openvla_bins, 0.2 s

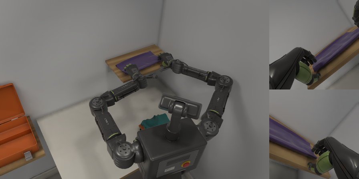R 182 -192 1746, -24 21 95, -28 -95 13, 35, tips 15 22 124, 21 72 125, 4 72 125, -13 73 122, -27 75 109. L -17 -109 1643, -23 19 95, 26 96 -13, 36, tips 15 -22 124, 21 -72 125, 4 -72 125, -12 -72 121, -28 -74 109. Base. Camera 1429, 5 -72 -70

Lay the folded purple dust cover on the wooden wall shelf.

129 129 128 128 128 128 94 128 128 128 128 128 128 128 128 128 128 128 128 128 128 128 129 129 128 127 130 130 95 128 128 128 128 128 128 128 128 128 128 128 128 128 128 128 128 128 128
